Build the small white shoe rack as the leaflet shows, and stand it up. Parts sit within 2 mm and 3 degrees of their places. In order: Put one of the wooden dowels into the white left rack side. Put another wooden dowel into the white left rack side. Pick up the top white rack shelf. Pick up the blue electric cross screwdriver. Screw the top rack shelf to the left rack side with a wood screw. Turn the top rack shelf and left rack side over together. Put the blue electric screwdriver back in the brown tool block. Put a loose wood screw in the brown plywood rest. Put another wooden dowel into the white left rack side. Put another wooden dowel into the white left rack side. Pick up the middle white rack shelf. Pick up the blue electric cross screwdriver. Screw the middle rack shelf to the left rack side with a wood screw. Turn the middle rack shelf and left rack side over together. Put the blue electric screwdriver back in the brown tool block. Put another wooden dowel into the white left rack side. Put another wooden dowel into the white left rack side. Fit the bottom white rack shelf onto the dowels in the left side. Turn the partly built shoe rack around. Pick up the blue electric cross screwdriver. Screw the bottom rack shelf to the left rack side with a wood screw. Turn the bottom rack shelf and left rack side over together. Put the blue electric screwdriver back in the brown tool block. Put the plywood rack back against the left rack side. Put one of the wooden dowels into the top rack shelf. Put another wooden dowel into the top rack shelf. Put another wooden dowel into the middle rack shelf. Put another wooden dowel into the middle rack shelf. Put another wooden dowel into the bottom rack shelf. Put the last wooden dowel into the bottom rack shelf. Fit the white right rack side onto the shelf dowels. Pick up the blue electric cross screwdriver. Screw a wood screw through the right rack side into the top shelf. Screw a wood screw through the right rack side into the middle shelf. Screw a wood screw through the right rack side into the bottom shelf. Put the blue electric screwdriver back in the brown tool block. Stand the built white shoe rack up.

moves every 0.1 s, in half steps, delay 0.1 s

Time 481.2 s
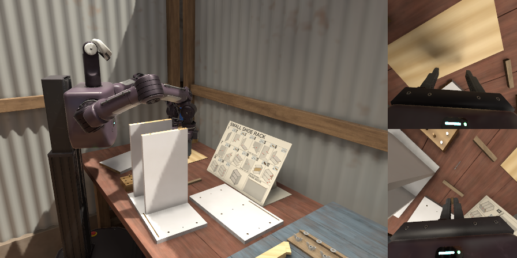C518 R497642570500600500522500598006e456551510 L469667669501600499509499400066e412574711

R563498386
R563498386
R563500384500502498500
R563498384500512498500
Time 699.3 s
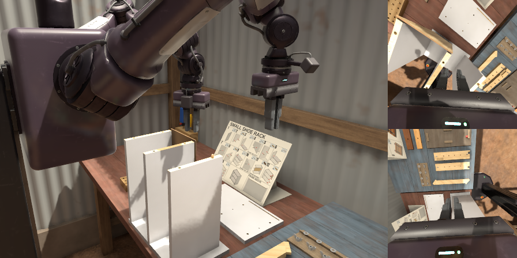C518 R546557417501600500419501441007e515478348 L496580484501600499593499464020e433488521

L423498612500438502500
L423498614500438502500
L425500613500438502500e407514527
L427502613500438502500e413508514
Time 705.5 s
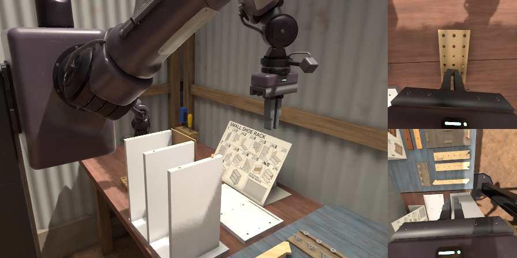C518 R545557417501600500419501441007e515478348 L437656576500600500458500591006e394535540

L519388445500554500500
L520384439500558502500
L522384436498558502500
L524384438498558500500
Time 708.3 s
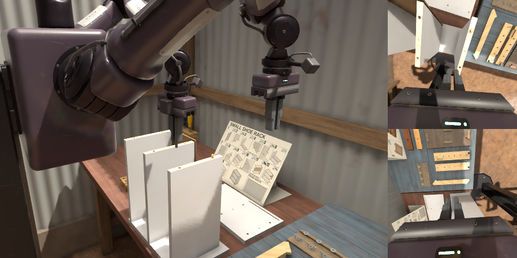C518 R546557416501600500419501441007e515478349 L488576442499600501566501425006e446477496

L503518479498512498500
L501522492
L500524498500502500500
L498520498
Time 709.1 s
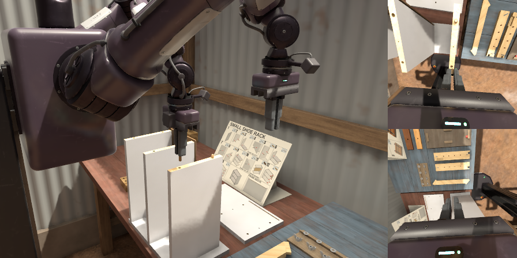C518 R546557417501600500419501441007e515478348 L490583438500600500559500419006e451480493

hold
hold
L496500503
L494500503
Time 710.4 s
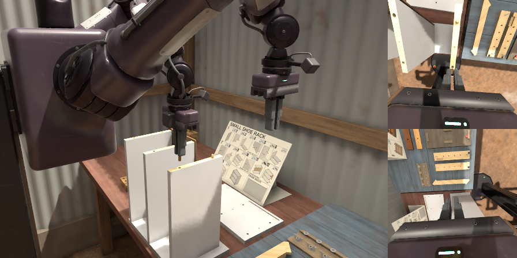C518 R545557417501600500419501441007e515478348 L490583438500600500559500419006e451480494

L496510499
L496520499
L496522499
L498518500
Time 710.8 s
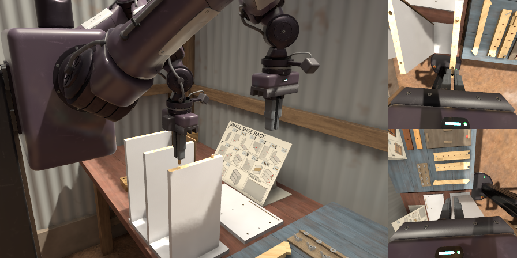C518 R545557417501600500419501441007e515478348 L489586438500600500559500419006e452481494

L496516501
L496516501
hold
hold
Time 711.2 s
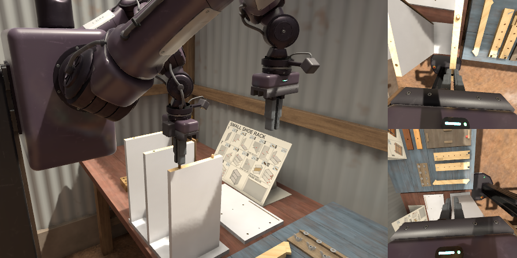C518 R545557417501600500419501441007e515478348 L490589438500600500559500420006e453484493

hold
L496510501
L496520501
L496524501
L496528501
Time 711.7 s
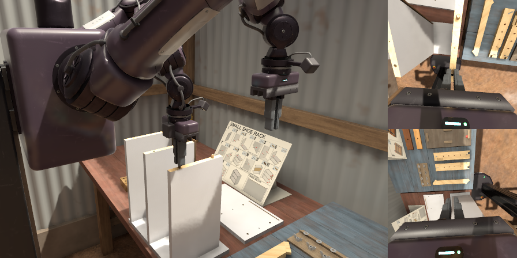C518 R545557417501600500419501441007e515478349 L490591438500600500559500420006e454485493

hold
L496520501
hold
hold
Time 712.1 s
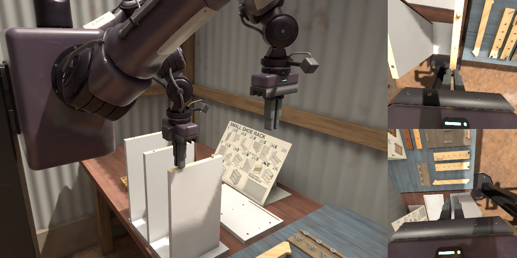C518 R545557417501600500419501441007e515478349 L489592438500600500559500420006e455485493

hold
hold
L496508501
L498498500500500500510
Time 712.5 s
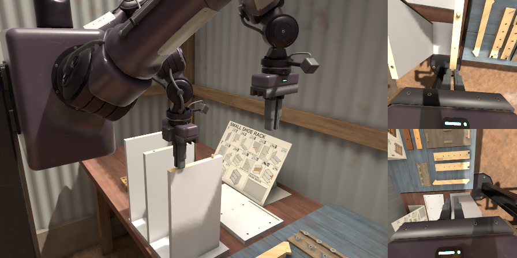C518 R545557417501600500419501441007e515478349 L489592438500600500559500419006e455485493

L498496500
hold
L498496500
L496494501
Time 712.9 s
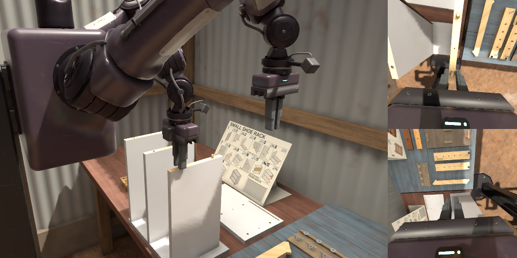C518 R546557417501600500419501441007e515478349 L490592438500600500559500419016e455485493

L494478501e490486499
L496466501e484478500
L496474501
L496490501
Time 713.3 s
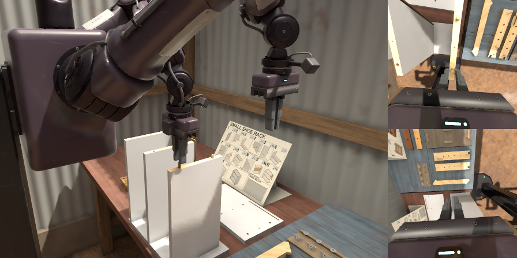C518 R545557417501600500419501441007e515478348 L489587438500600500559500419016e452482493

hold
L498500500500500500484
hold
hold
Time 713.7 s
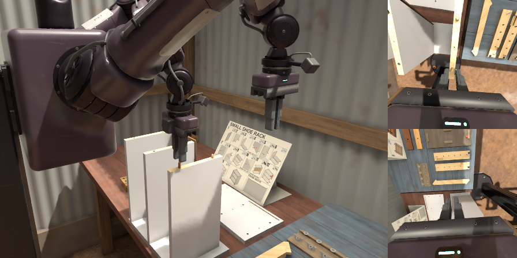C518 R546557417501600500419501441007e515478349 L490587438500600500559500419015e452482493

hold
hold
hold
hold
L498508500
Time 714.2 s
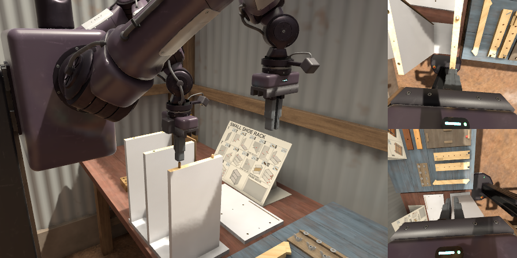C518 R545557417501600500419501441007e515478349 L489587438500600500559500419000e452482493

L498518500
L496522501
L496526501
L496536501
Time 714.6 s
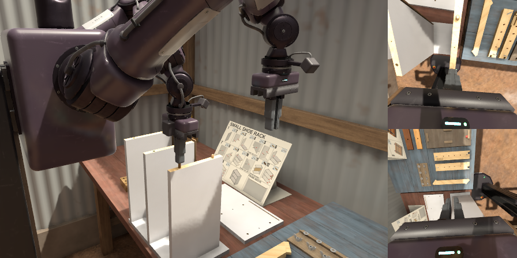C518 R545557417501600500419501441007e515478349 L490588438500600500559500420000e453483493

L496540501
L496536501
hold
L496532503
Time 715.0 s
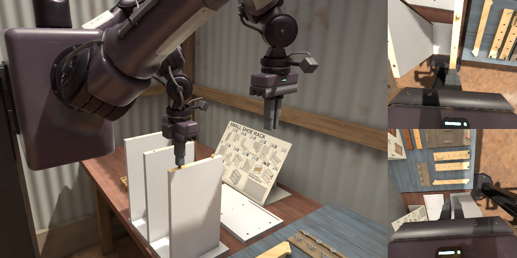C518 R545557417501600500419501441007e515478349 L490590438501600500559500420000e454484493

hold
L496526503
L496502503
L496472503500498500520
L496442501500494498500
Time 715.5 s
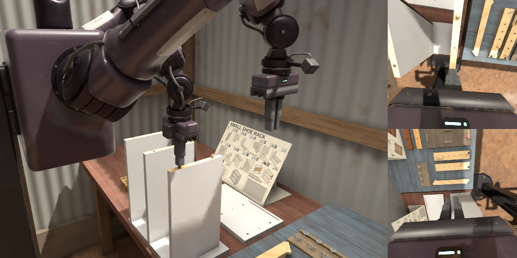C518 R546557417501600500419501441007e515479349 L490590438500600500559501420000e454484493

L490424503500486498500e469462508
L484414516500472498500
L481412535500460498500
L470434573500450500500
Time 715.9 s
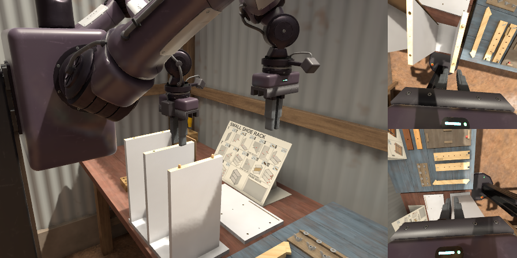C518 R545557416501600500419501441007e515478348 L488573440501600500571499430020e447477496

L458462607500444500500
L451482624500442500500e413508585
L447494628500444502500e408514577
L445500627500444502500e399508560
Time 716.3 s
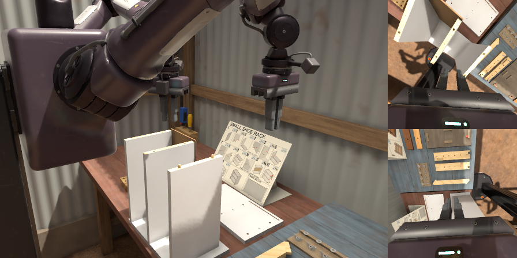C518 R546557417501600500419501441007e515478349 L480565463502600500594499465020e430476513

L447504624500442500500e396508549
L448514620500442500500e406526547
L450528620500444500500e417542544
L454548617502444502500
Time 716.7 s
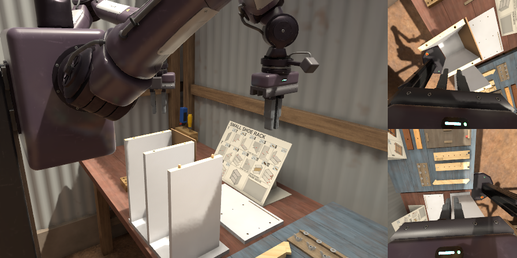C518 R545557417501600500419501441007e515478348 L468568494501600500599499513020e402482528

L455566611502442502500
L458580605502442502500
L459588597502442500500
L459590595502442500500
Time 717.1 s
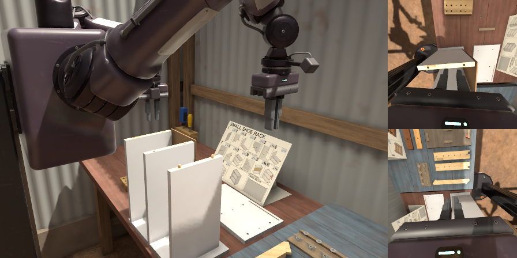C518 R545557417501600500419501441007e515478348 L459585517501600500584500554020e389496535

L459592595502444500500
L461592594502444500500
L461592594502442502500e475560510
L463592594502442502500e481564509
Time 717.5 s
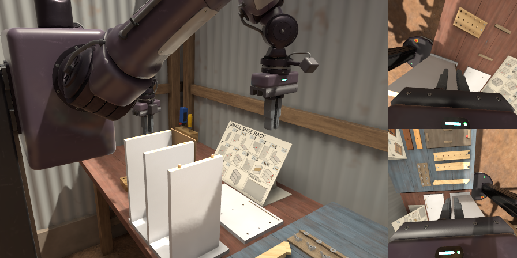C518 R545557417501600500419501441007e515478348 L452602534501600500558500582020e382506537

L461592594502442500500e489560506
L461590594502444500500e497550505
L461590594502444500500e507544505
L461590594502442500500e525536507
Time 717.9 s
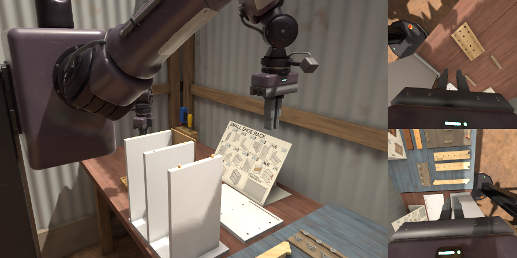C518 R545557417501600500419501441007e515479348 L442625558500600500513500599020e379521539

L462590592502442500500
L466588588502446500500
L469586581502450500500
L477578564502454500500
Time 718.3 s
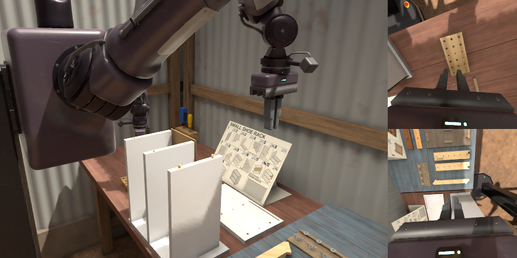C518 R545557417501600500419501441007e515478348 L434644577499600499471501596020e388529540

L482572545502462500500
L490562528502470500500
L494550513502478500500
L498540502502488500500
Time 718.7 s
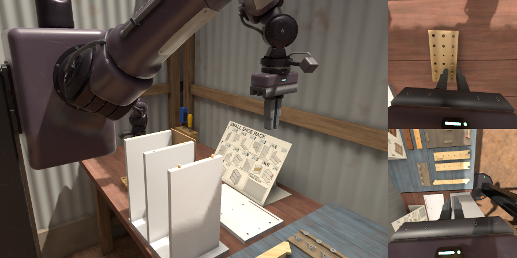C518 R545557417501600500419501441007e515478348 L432657584499600499450501587020e395537539

L500536498502494500500
L502530498
L500522498
L500512498
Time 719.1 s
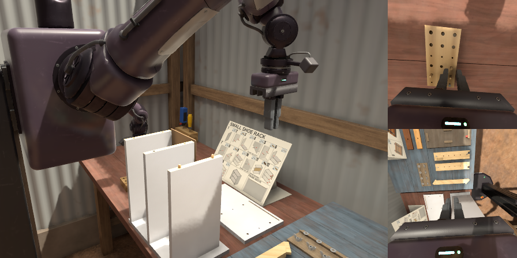C518 R545557417501600500419501441007e515478348 L432665585499600500446500584020e400545538

hold
hold
L499498496
hold
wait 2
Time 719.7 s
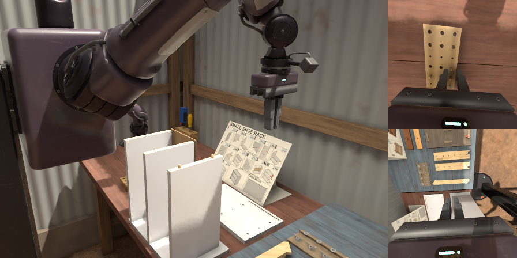C518 R545557417501600500419501441007e515478348 L432666585500600500447500585020e401545537

hold
hold
L499496494
hold
L499496496
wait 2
L501512496
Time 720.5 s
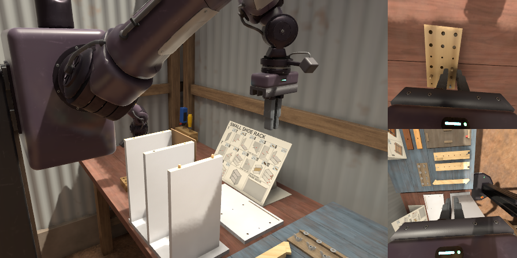C518 R545557417501600500419501441007e515478348 L432666584499600500447500585020e400545538

L501524496
L501526496
L500520498
L499510496
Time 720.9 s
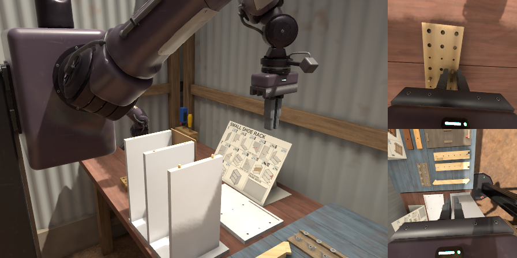C518 R545557417501600500419501441007e515478348 L432671584499600500447500585020e404550536

hold
hold
L499496496500500500480
hold
